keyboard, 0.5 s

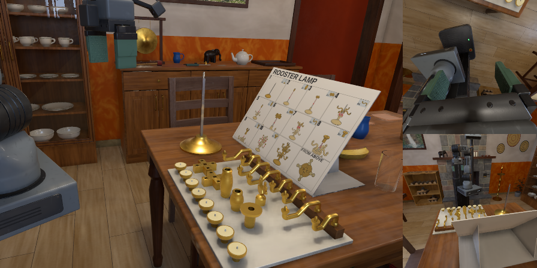R -172 62 569, 0 100 0, 71 0 -70, 94. Base. Camera 1211, 1 35 94, 100 -4 0

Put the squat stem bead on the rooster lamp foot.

B 111 11 11.7
